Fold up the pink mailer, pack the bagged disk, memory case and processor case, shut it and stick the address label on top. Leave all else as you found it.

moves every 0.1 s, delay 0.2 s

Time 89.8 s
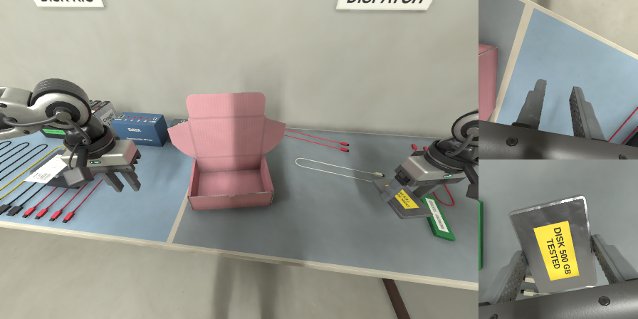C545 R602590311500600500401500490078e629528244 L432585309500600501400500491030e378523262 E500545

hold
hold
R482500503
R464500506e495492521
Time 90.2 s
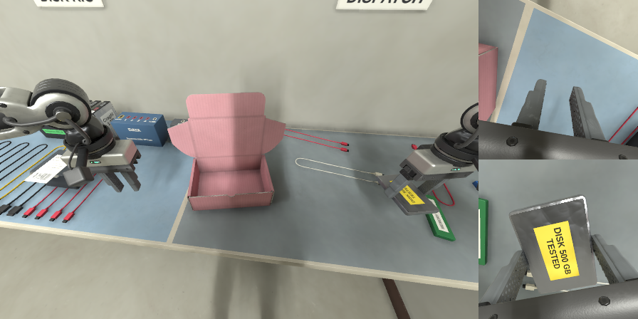C545 R603590311500600500401500490078e629528244 L432585309500600501400500491030e378523262 E500545

R451500509e492489532
R446500510e489488537
R444501510e484488542
R444500510
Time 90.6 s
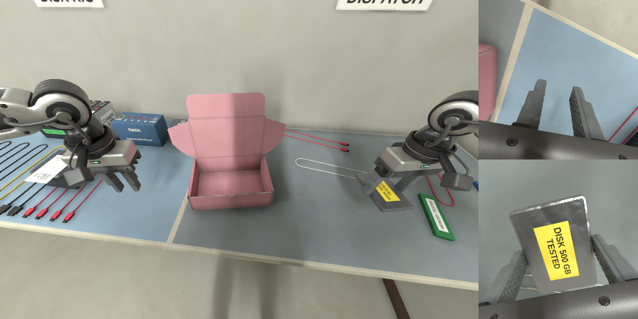C545 R584590314501600500401501490078e626524256 L432585309500600501400500491030e378523262 E500545

R444500509
R443500509
R444500510
R444500511e464492541
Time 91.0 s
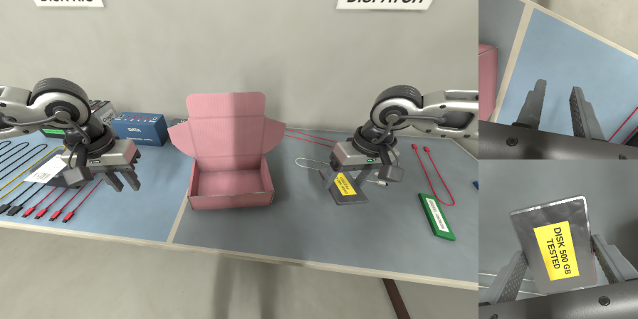C545 R563590317501600500401501490078e619521270 L432585309500600501400500491030e378523262 E500545

R444501510e461493538
R444500510e458495535
R443500509
R444500509
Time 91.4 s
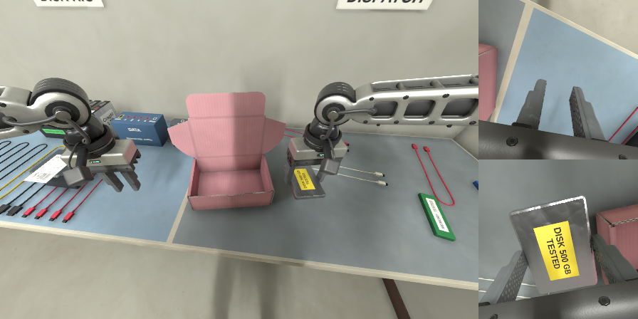C545 R539590321501600500401501490078e603518288 L432585309500600501400500491030e378523262 E500545

R444500510
R446500510
R455500507
R468500505
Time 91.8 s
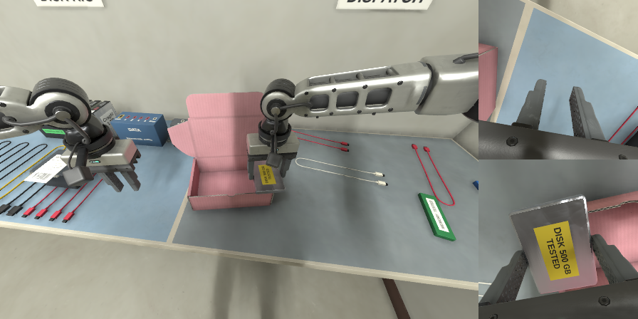C545 R515590325501600500401500490078e583518300 L432585309500600501400500491030e378523262 E500545

R484500503
hold
hold
R501499500500501500500
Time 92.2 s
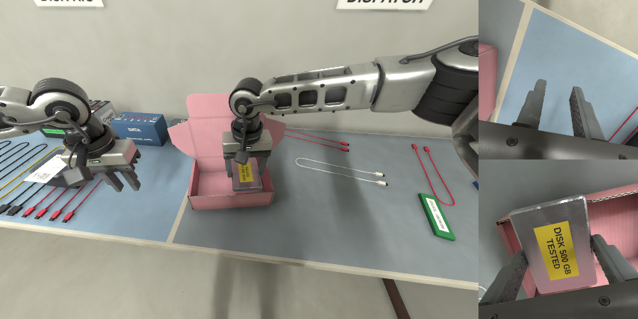C545 R503591327500600500401500490078e570520304 L432585309500600501400500491030e378523262 E500545

hold
hold
R499507511
R498515521
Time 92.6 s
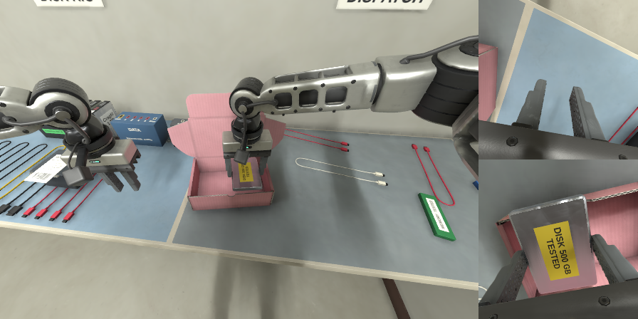C545 R503591327500600500400500491078e570520304 L432585309500600501400500491030e378523262 E500545

R498525523
R498532518e488516503
R499537510
R500539504
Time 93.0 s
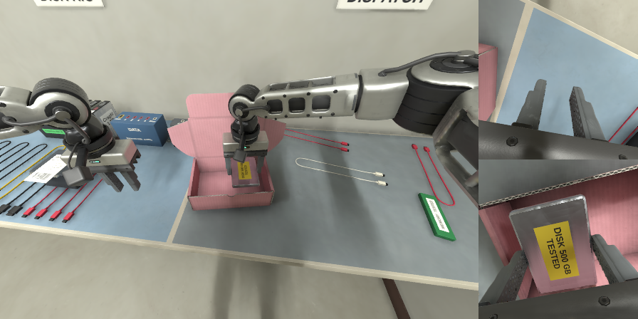C545 R502598334500600499400500491078e567524305 L432585309500600501400500491030e378523262 E500545

R501536501
R500529500
R500518499
R500509500501500500514
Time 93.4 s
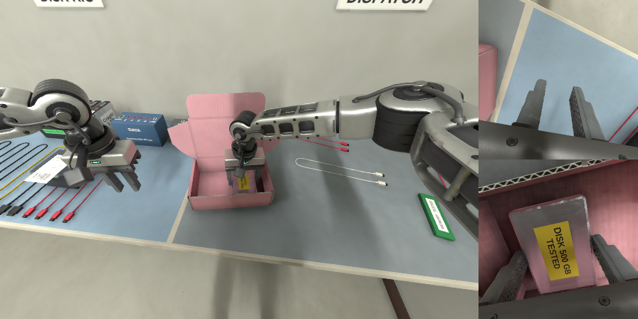C545 R502614336500600500400500491078e563533306 L432585309500600501400500491030e378523262 E500545

R500503500
hold
hold
hold
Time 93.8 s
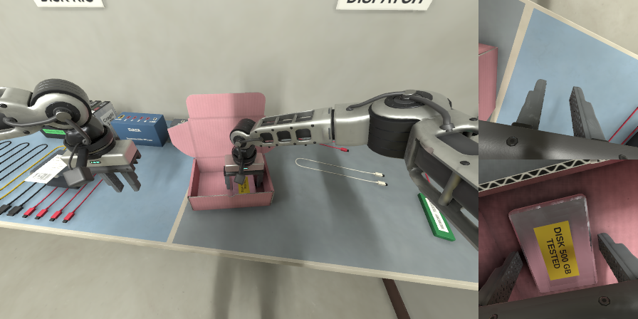C545 R502618336500600501400500491092e562536306 L432585309500600501400500491030e378523262 E500545

hold
R500483500
R500464500
R500451501
R502448500499501500500
R510448498499507500500
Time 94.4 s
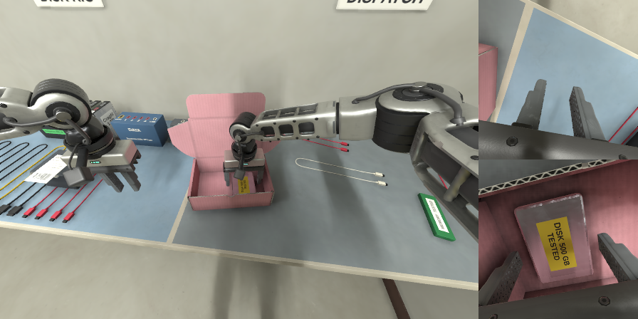C545 R502611336500600501400500491092e563532306 L432585309500600501400500491030e378523262 E500545

R521454496500515500497
R534469494500525500500e534478489
R545484492499532500500e539484486
R550495491499536500500
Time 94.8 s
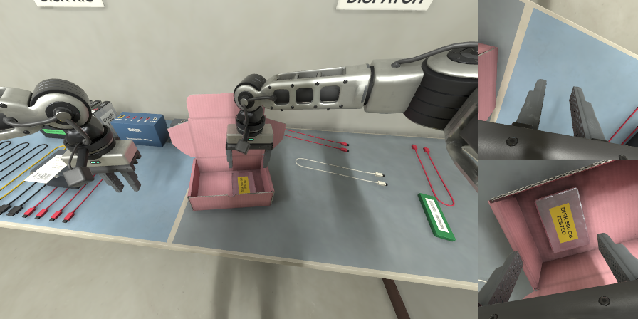C545 R507590335500600501400500501089e570520304 L432585309500600501400500491030e378523262 E500545

R550499491500536500495
R550500491500536500500
R550500491500537500500
R550501491499537500500
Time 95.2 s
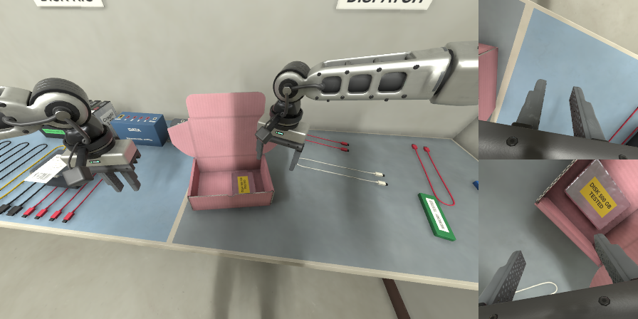C545 R526585332500600500413500549084e588515297 L432585309500600501400500491030e378523262 E500545

R550501491499536499495e534500472
R550500491500536499500e531498470
R549500491500536500500
R549500491500536500500
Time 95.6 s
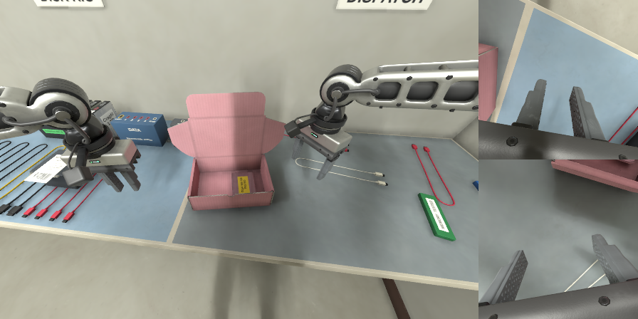C545 R548585328500600500451500587079e605515286 L432585309500600501400500491030e378523262 E500545

R550500492500536500496
R550500491499536500500
R550500491499536500497
R550500492500536499500
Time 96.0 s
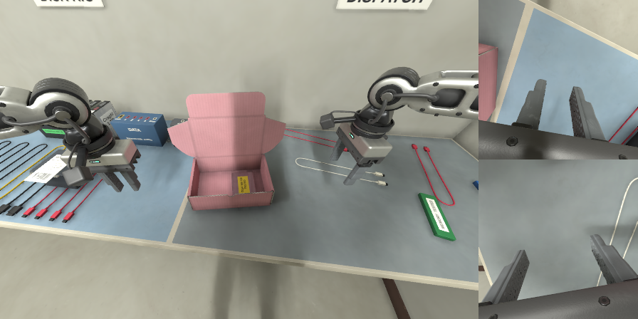C545 R569585325500600501502499600075e617517272 L432585309500600501400500491030e378523262 E500545

R550500492500536499500
R550500491500536500500
R550500491500536500495
R550500491500536499500
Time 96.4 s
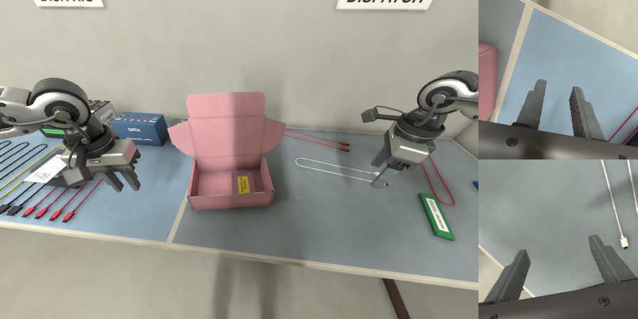C545 R593585321500600500559500581072e626523255 L432585309500600501400500491030e378523262 E500545

R549500491499536499500
R549500491500536500500
R550500491500536500496
R550501491500536499500
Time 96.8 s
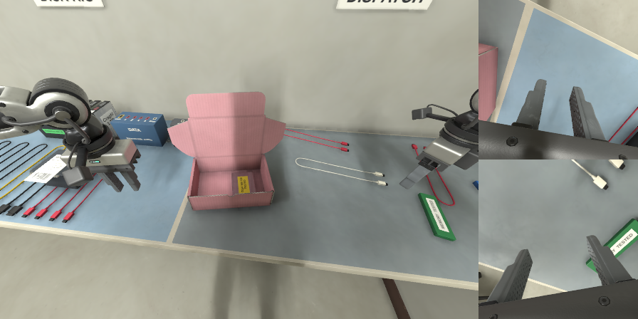C545 R612585318500600500589500545067e628526248 L432585309500600501400500491030e378523262 E500545

R549503492500536499500
R546513492500533500500
R540525493500529500500
R525540496500519500500
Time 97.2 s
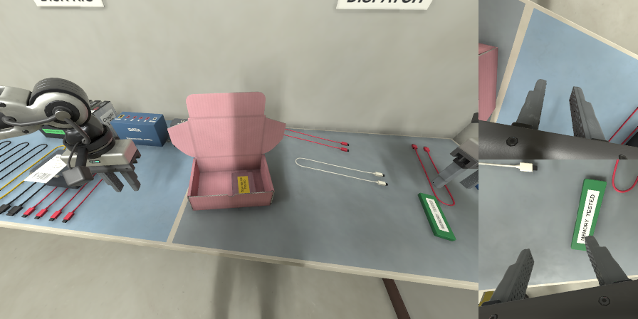C545 R636586314500600500599500487063e630528242 L432585309500600501400500491030e378523262 E500545

R511548499500508499497
R503543500
R501531499
R500516500
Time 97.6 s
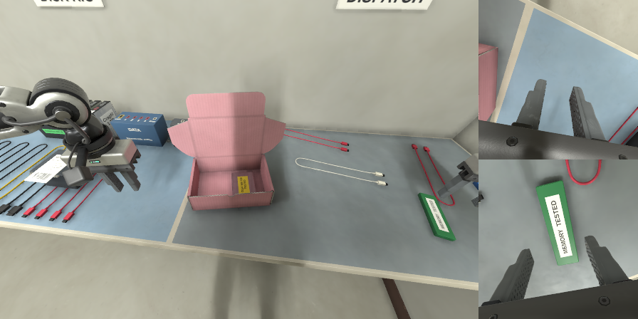C545 R645601313499600500593500464063e629529244 L432585309500600501400500491030e378523262 E500545

R500506500500500500500
hold
hold
hold
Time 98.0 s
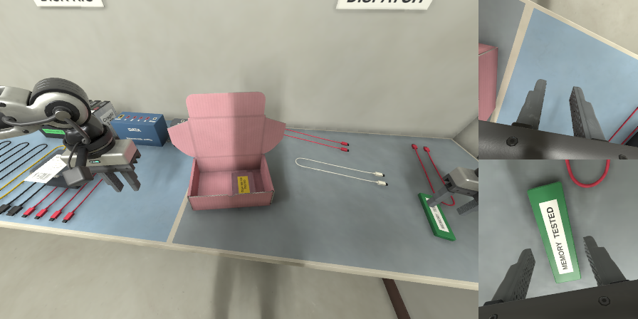C545 R645610312500600500593500464060e629530247 L432585309500600501400500491030e378523262 E500545

hold
R500508499
R500518499500499500494
R500522499
R500519500
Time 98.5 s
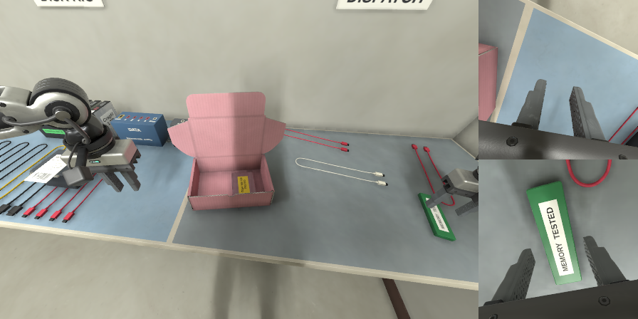C545 R645613312500600500594500465059e629531248 L432585309500600501400500491030e378523262 E500545

R500512500500500500495
R500504500
hold
R500499500500500500494
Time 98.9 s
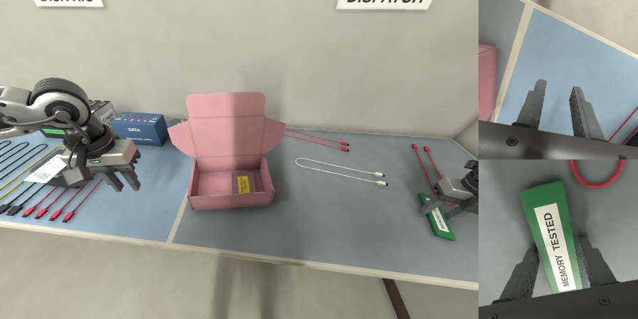C545 R645619312500600499594500465049e628532250 L432585309500600501400500491030e378523262 E500545

hold
R500500500500500500494
hold
R500497500
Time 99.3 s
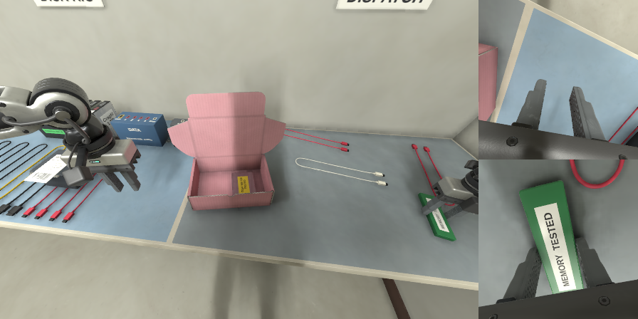C545 R645618312500600499594500465042e628532250 L432585309500600501400500491030e378523262 E500545

R500484500
R500467500501500500494
R500455500
R500450500
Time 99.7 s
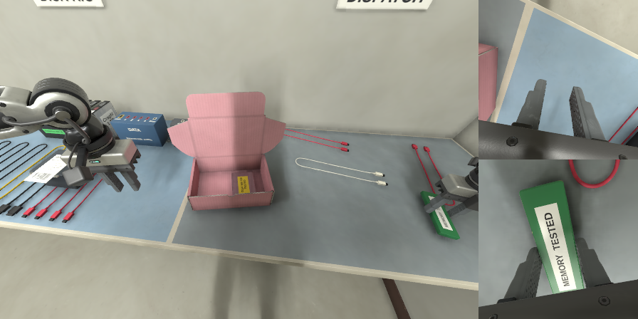C545 R645614312500600500594500465042e628531248 L432585309500600501400500491030e378523262 E500545

R500452500499500500500
R500458499
R500475500
R500491500
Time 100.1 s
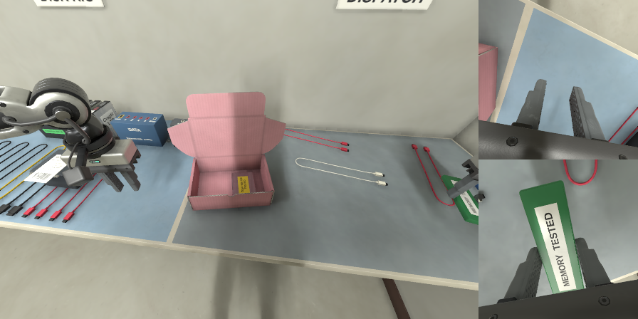C545 R645594312500600500594500465042e630530242 L432585309500600501400500491030e378523262 E500545

hold
hold
R482501502500493500500
R464501503500486500500
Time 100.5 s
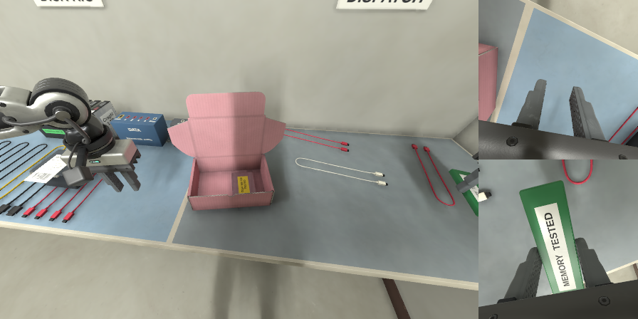C545 R645589312500600500594500465042e630529242 L432585309500600501400500491030e378523262 E500545

R452500503500481500500
R447500503500479500500
R444501504500478501500
R443501504500478501500
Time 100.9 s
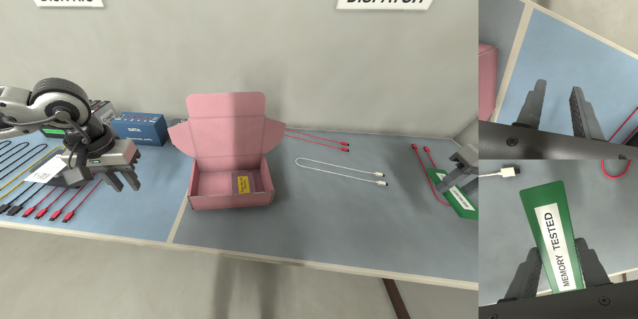C545 R627590313501600500599499490042e630529241 L432585309500600501400500491030e378523262 E500545

R444500504500478501500
R444500504500478500500
R444500504500478500500e494494525
R444500504500477501500e492492528
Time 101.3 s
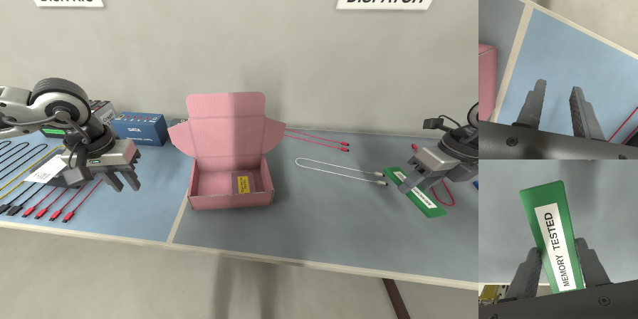C545 R606590314500600500598500518042e629529245 L432585309500600501400500491030e378523262 E500545

R445500504500477501500
R445501504500478500500
R444501504500478500500
R444500504500478501500
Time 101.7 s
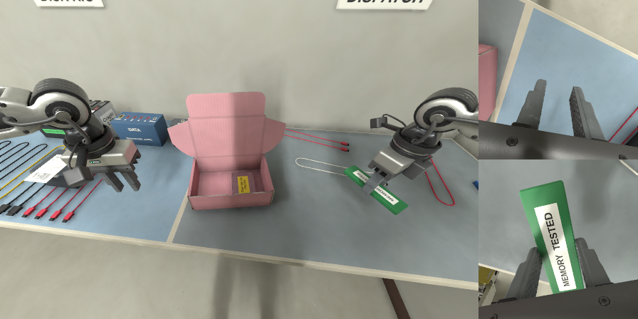C545 R579590316501600500585499553042e624526260 L432585309500600501400500491030e378523262 E500545

R444500504500478501500e475493541
R444500504500478500500e472492541
R444500504500478500500e467494541
R444500504500478501500
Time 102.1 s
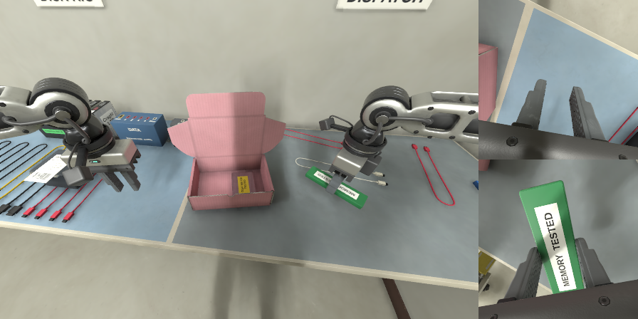C545 R555590317501600500563500578042e614523278 L432585309500600501400500491030e378523262 E500545

R445500504500478501500
R445500504500478500500
R444500504500478500500
R444500504500478501500
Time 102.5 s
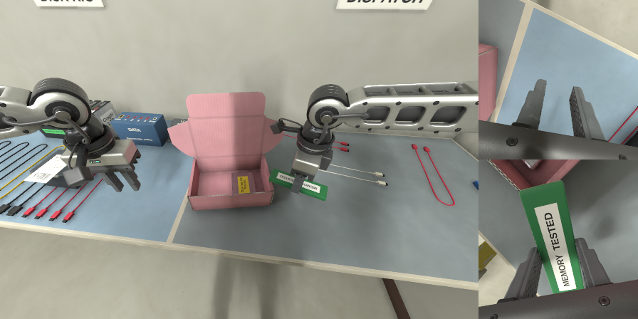C545 R531590318501600500534500594042e597522293 L432585309500600501400500491030e378523262 E500545

R444501504500478501500e451501523
R446500504501479500500e450500519
R456500503501483500500e458501513
R469500502500487501500e472501507
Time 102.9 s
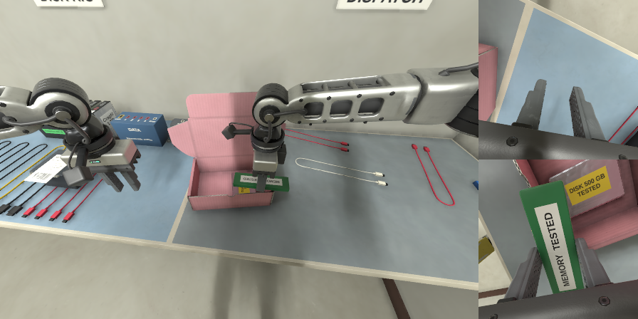C545 R510591319500600499506501600042e582523301 L432585309500600501400500491030e378523262 E500545

R484500501500493501500
hold
hold
hold
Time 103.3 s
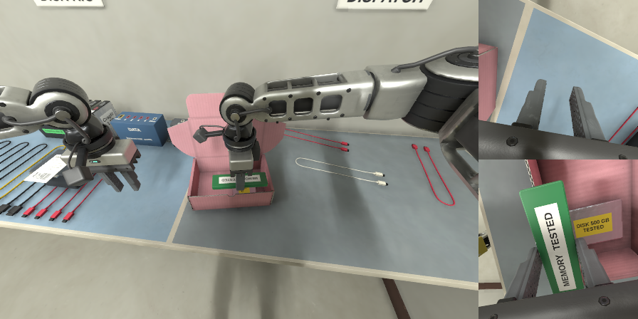C545 R499590320500600500490500600042e568523305 L432585309500600501400500491030e378523262 E500545

hold
R499507515
R498517528
R498533525
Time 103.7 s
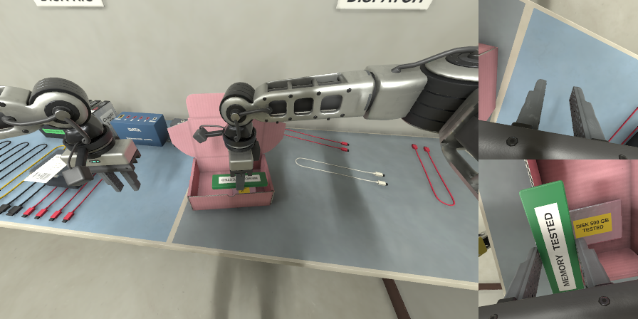C545 R499591321500600500490500600042e568523305 L432585309500600501400500491030e378523262 E500545

R499545513
R500546504
R500539501
R500525500
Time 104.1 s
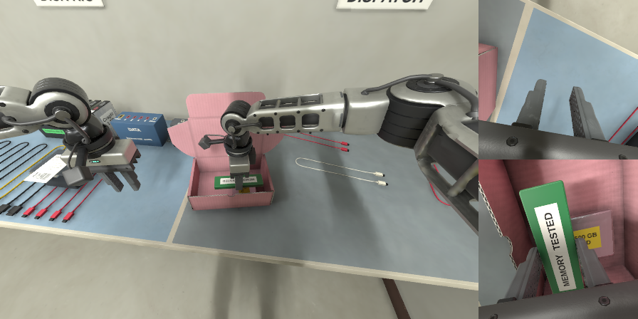C545 R498606329500600500491500600042e564531306 L432585309500600501400500491030e378523262 E500545

R500511500500500500515
R500503500
hold
hold
